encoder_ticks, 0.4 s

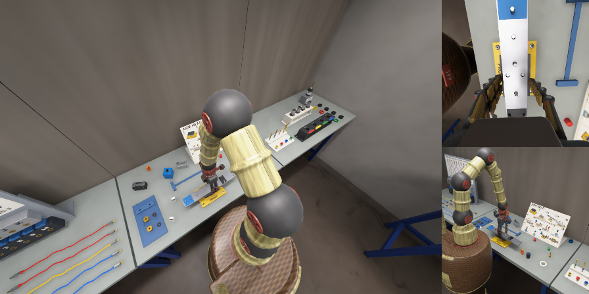R joints 2 6 42 118 -1 15 -92, 395 -13 943, 0 0 -100, 100 1 0, 67. Torso joints 335. Base. Camera 40 150 1820, 52 -35 -78, -55 -84 0
2072,2111,2522,3388,2039,2216,1005,67,335,0,0,2048

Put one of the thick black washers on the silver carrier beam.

2052,2074,2496,3407,2039,2260,1025,37,335,0,0,2048
